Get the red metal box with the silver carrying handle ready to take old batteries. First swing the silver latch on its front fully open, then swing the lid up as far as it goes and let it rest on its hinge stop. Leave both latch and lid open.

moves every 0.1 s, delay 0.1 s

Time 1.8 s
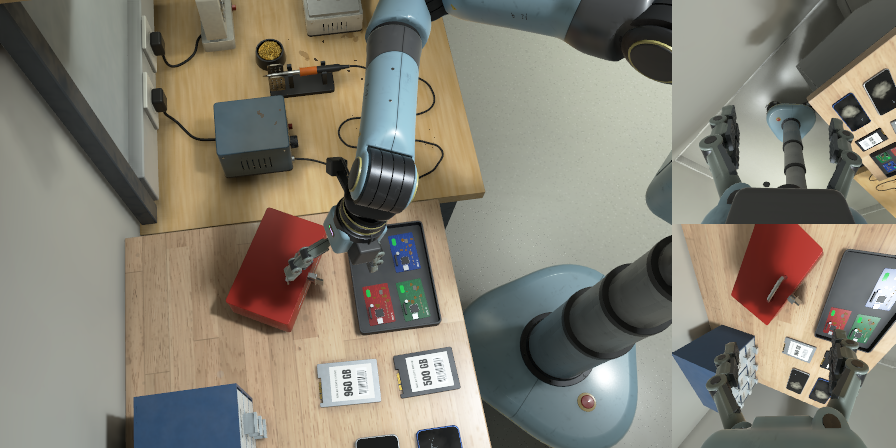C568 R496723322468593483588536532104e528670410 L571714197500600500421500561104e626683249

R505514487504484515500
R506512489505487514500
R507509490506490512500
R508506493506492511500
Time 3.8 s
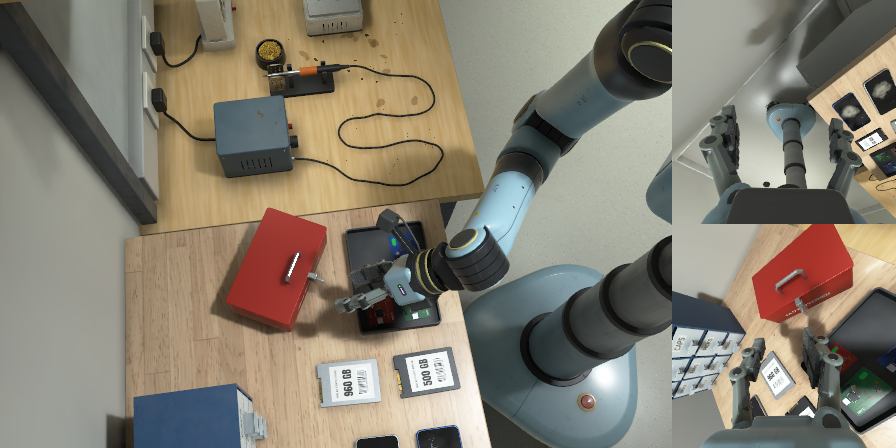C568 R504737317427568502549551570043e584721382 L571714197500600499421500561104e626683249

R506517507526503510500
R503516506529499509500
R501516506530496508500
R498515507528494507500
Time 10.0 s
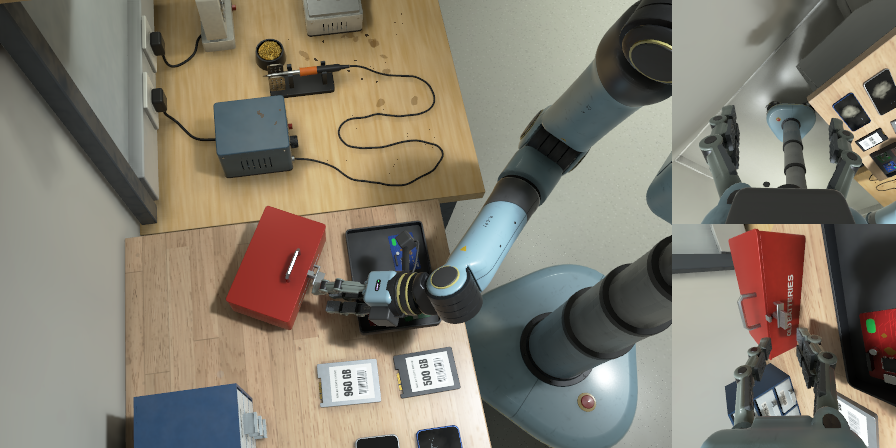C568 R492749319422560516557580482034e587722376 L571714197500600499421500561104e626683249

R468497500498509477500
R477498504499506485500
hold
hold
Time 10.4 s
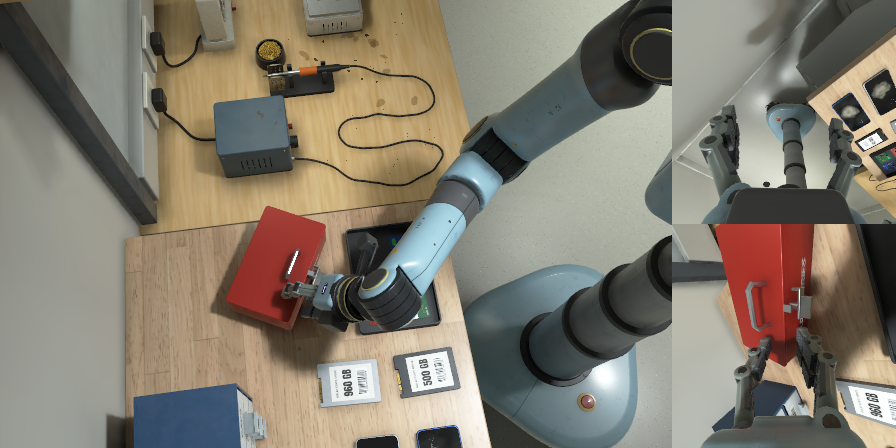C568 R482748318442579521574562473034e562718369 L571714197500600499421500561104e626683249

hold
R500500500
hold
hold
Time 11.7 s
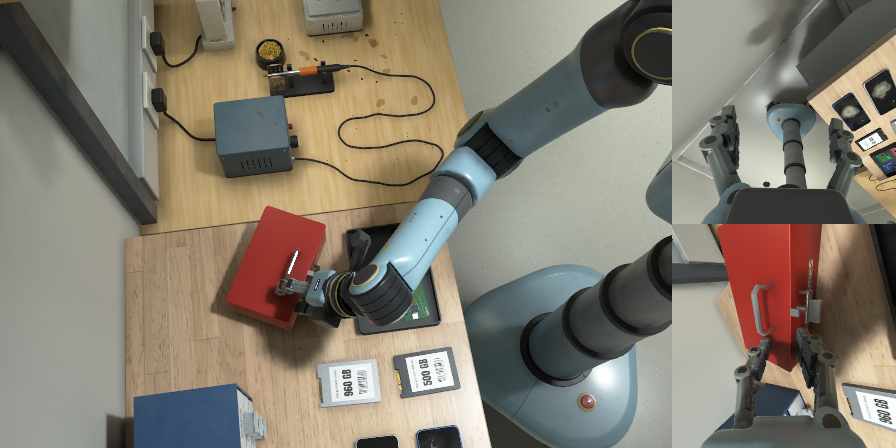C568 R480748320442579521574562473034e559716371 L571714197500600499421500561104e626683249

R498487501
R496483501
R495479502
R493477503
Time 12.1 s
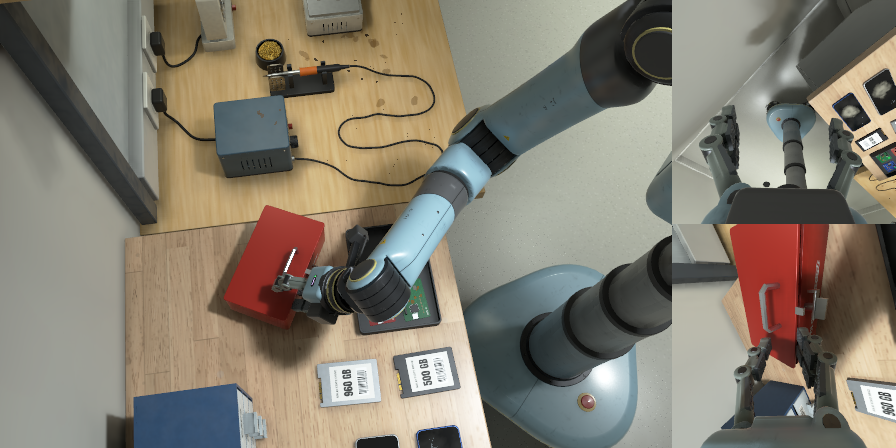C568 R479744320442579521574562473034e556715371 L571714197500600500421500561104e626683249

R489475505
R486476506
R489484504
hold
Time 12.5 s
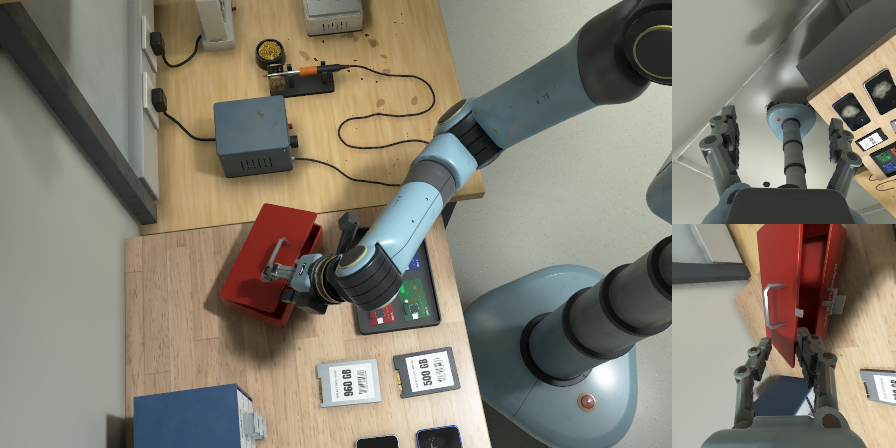C568 R475734321442579521574562473034e550711373 L571714197500600500421500561104e626683249

hold
R501500500500500500500
R499499501500501500497
R490493504501503502500
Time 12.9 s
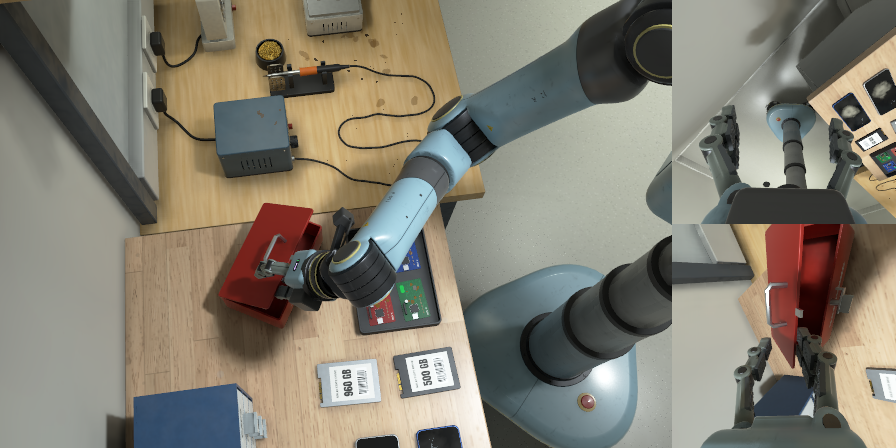C568 R473733322442579521574562473034e548710373 L571714197500600500421500561104e626683249

R481486507502505504496
R475482510503504507500
R474482511504501510497
R473484512504500511500
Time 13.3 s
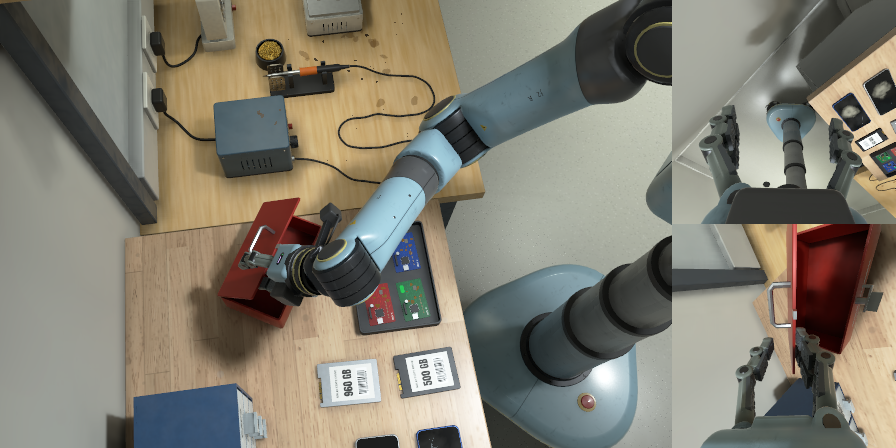C568 R466727325438574527568567471026e545708372 L571714197500600500421500561104e626683249

R473486512504500512500
R472490512505500511500
R474495511505499510500
R478498510503500507500
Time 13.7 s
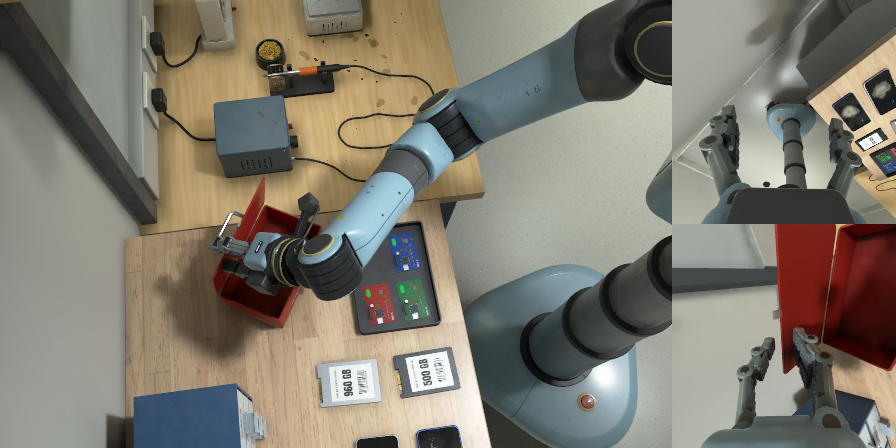C568 R454723330428562531557578476025e542706374 L571714197500600500421500561104e626683249

R483500508501500504500
R489501505500500502500
R493502503
hold
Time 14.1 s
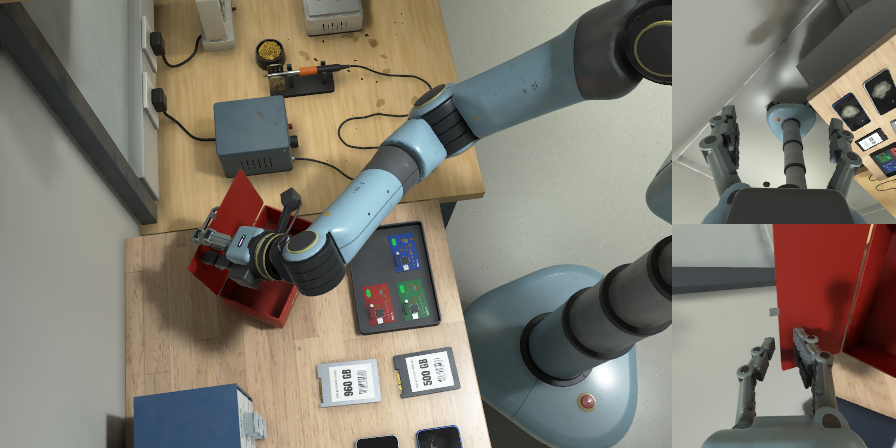C568 R448723332425557532553582477025e540705375 L571714197500600499421500561104e626683249

hold
hold
R504497499
R509493497
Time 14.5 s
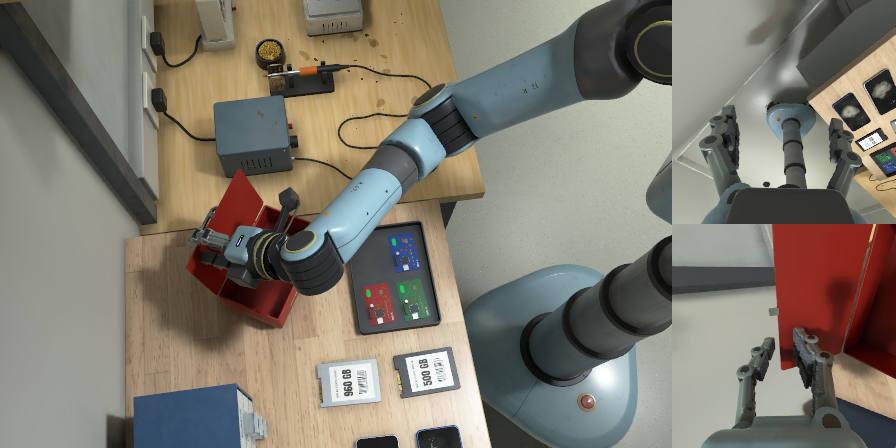C568 R448723332425557532553582477025e540705375 L571714197500600500421500561104e626683249

R518488493
R526485489500500500540
R536483485500500500540
R543483482500500500540
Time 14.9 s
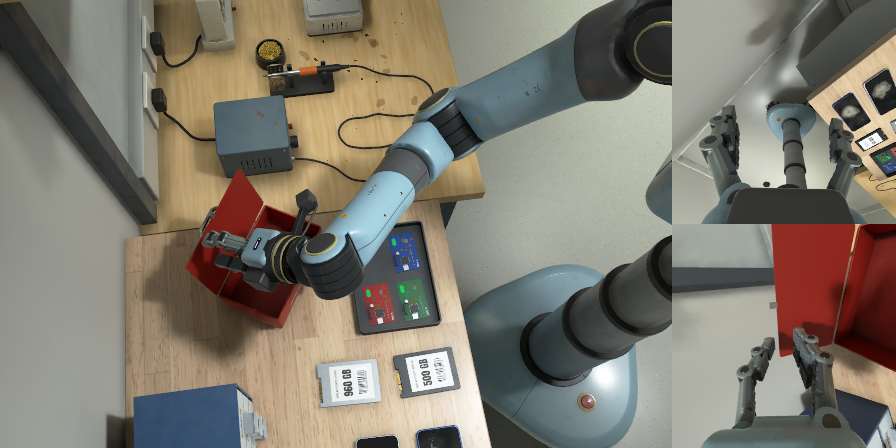C568 R456718329425557532553582477028e542706374 L571714197500600500421500561104e626683249

R547485480500500500540
R545488481500500500540
R537491485500501500540
R526494490500501500531
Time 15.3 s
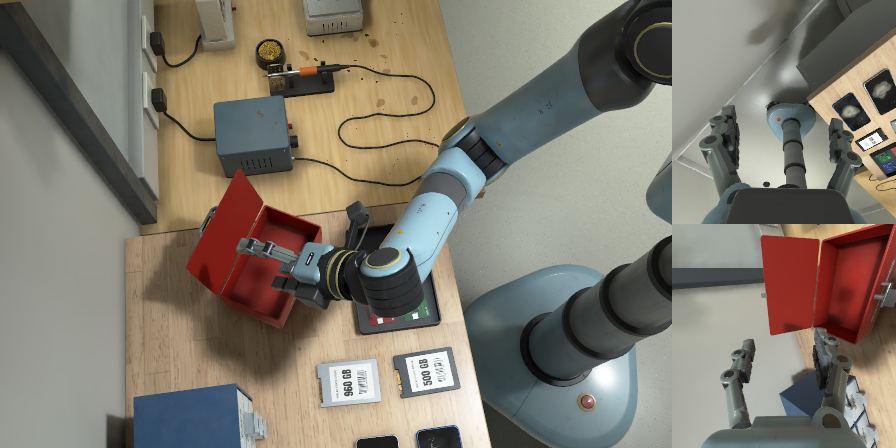C568 R474713321424557531553582477080e552713366 L571714197500600500421500561104e626683249

R514497495
R505499498
hold
R500500500
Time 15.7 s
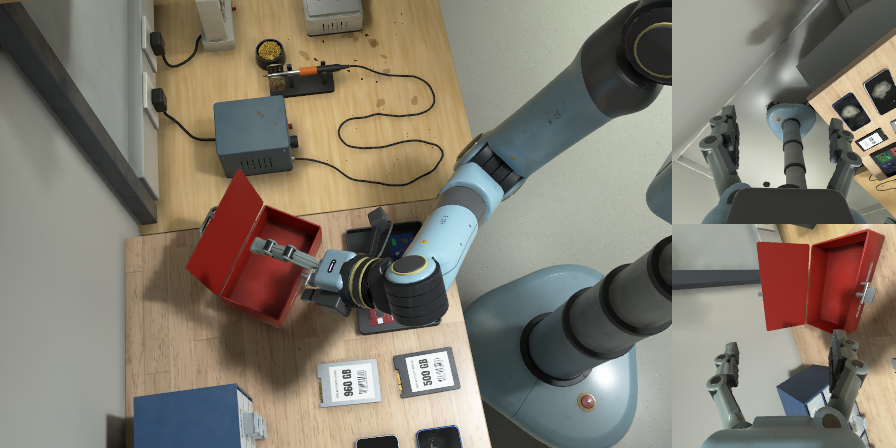C568 R479711319425557532553582477104e558716361 L571714197500600499421500561104e626683249

hold
hold
hold
hold
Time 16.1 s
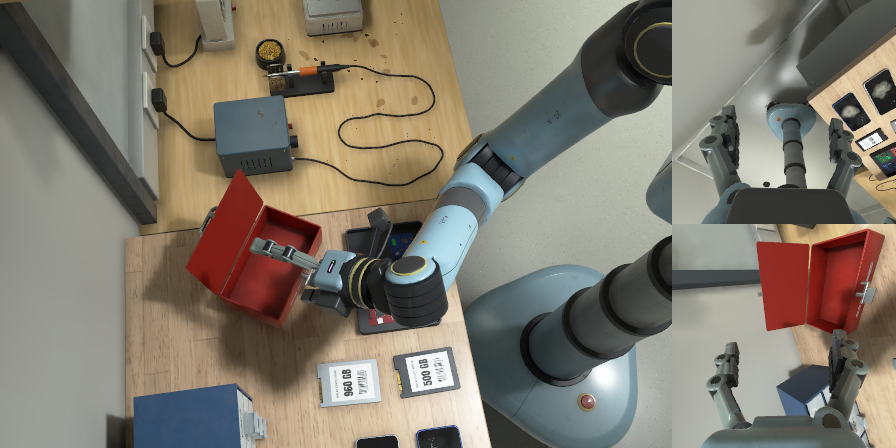C568 R479712319425557532553582477104e558716361 L571714197500600500421500561104e626683249

hold
hold
hold
hold
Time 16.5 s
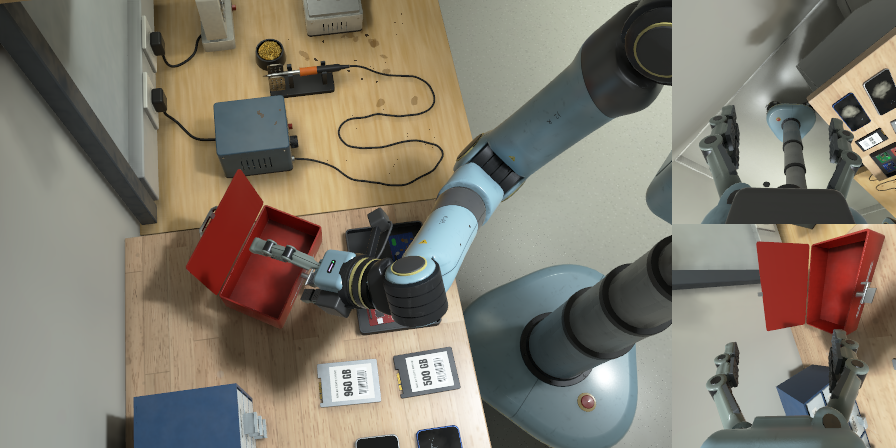C568 R479712319425557532553582477104e558716361 L571714197500600500421500561104e626683249

done
